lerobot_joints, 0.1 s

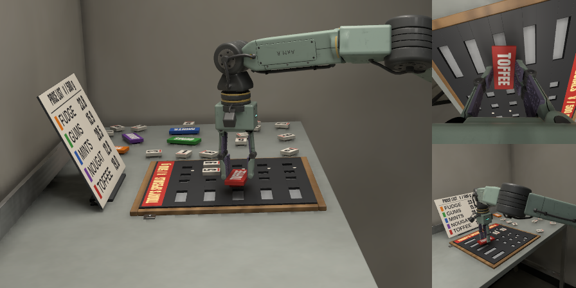R joints -57 111 97 91 69 83 -106, 764 103 62, 0 0 -100, 96 -27 0, 41. Torso joints 617. Base. Camera 860 1618 485, -3 -97 -23, -100 4 -4
{"j1.pos": -56.7, "j2.pos": 110.6, "j3.pos": 97.0, "j4.pos": 90.8, "j5.pos": 69.2, "j6.pos": 83.2, "j7.pos": -106.2, "grip.pos": 34, "t1.pos": 617.4, "forward.pos": 0.0, "left.pos": 0.0, "turn_left.pos": 0.0}

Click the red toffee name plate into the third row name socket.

{"j1.pos": -57.6, "j2.pos": 110.1, "j3.pos": 98.7, "j4.pos": 89.4, "j5.pos": 69.9, "j6.pos": 82.1, "j7.pos": -113.1, "grip.pos": 27, "t1.pos": 618.2, "forward.pos": 0.0, "left.pos": 0.0, "turn_left.pos": 0.0}
